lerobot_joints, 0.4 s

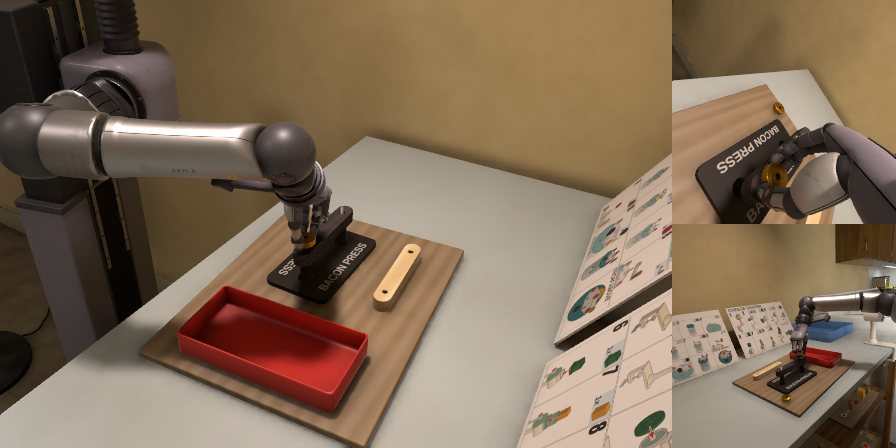R joints 133 62 48 84 -36 -80 -77, 472 -257 94, 0 -1 -100, 4 100 -1, 22, tips 13 22 104, 20 56 105, 5 58 105, -9 36 46. Torso joints 666. Base. Camera 682 -907 559, -21 81 -54, 97 26 3
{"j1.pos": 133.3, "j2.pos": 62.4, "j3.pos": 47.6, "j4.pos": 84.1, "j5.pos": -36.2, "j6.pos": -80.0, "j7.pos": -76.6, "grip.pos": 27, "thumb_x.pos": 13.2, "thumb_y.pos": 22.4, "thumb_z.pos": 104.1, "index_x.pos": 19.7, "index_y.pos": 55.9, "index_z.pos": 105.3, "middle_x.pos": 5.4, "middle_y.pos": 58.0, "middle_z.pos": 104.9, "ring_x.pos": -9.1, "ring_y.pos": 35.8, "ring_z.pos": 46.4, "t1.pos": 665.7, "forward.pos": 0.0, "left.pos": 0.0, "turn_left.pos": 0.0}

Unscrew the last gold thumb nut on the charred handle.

{"j1.pos": 124.5, "j2.pos": 51.3, "j3.pos": 51.2, "j4.pos": 70.3, "j5.pos": -31.5, "j6.pos": -98.7, "j7.pos": -105.6, "grip.pos": 9, "thumb_x.pos": 13.8, "thumb_y.pos": 34.2, "thumb_z.pos": 100.5, "index_x.pos": 18.8, "index_y.pos": 51.1, "index_z.pos": 103.9, "middle_x.pos": 5.4, "middle_y.pos": 51.7, "middle_z.pos": 103.0, "ring_x.pos": -9.1, "ring_y.pos": 35.9, "ring_z.pos": 46.3, "t1.pos": 665.7, "forward.pos": 0.0, "left.pos": 0.0, "turn_left.pos": 0.0}
